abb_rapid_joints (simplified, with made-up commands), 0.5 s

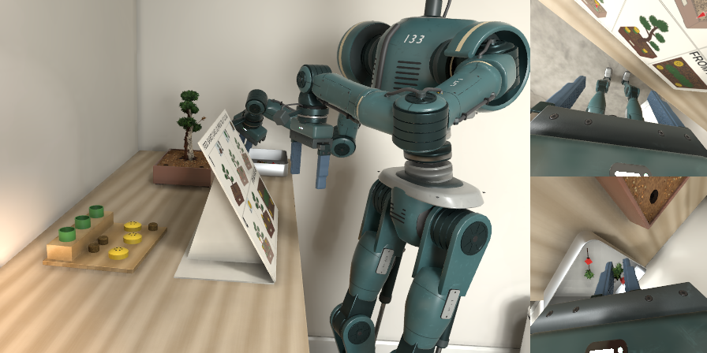R joints -11 25 30 117 -5 -106 -56, 273 -561 938, -4 -56 -83, 51 -73 46, 17. L joints 72 27 -80 116 -103 98 -94, 360 59 1019, 0 0 -100, 0 -100 0, 110. Torso joints 497. Base. Camera 895 1039 1317, -39 -88 -26, -92 39 5
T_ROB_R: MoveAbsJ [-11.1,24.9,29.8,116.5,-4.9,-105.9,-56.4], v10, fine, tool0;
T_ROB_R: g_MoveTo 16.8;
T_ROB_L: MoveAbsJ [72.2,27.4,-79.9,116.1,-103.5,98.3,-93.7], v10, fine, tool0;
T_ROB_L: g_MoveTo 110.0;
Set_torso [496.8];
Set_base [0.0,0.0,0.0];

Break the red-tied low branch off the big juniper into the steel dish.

T_ROB_R: MoveAbsJ [-11.8,25.3,31.2,106.5,-4.3,-106.1,-56.5], v150, fine, tool0;
T_ROB_R: g_MoveTo 0.0;
